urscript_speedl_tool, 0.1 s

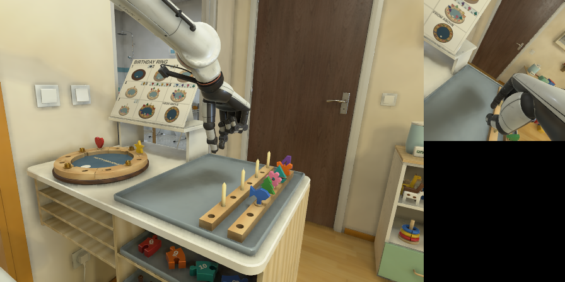R 26 178 689, 1 100 8, 56 -7 83, 5, tips 21 48 176, 22 85 178, 9 62 106, -14 57 94, -30 55 84. Base. Camera 326, 1 24 97, 100 -4 0

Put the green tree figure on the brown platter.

speedl(in_tool([-0.232, 0.024, 0.002, 0.00, 0.00, 0.00]), a=5)
rq_move(246)
set_thumb([0.000, 0.000, 0.000])
set_index([0.000, 0.000, 0.000])
set_middle([0.000, 0.000, 0.000])
set_ring([0.000, 0.000, 0.000])
set_little([0.000, 0.000, 0.000])
set_base([0.000, 0.000, 0.00])
